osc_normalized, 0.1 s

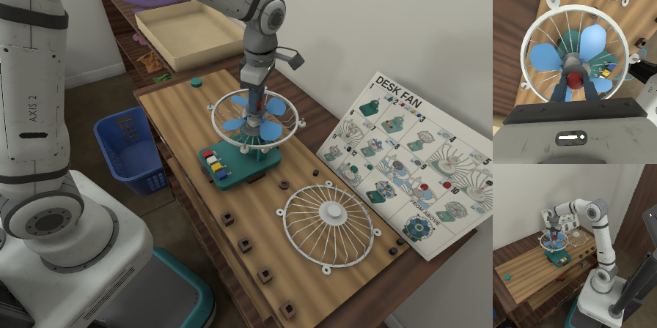R 542 -147 225, 0 0 -100, -98 -20 0, 31. Base. Camera 54 -438 674, 53 34 -78, 57 -82 3

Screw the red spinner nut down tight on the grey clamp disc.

[0.000, 0.000, 0.000, -0.002, -0.002, -0.323, 0.53, 0.000, 0.000, 0.000]
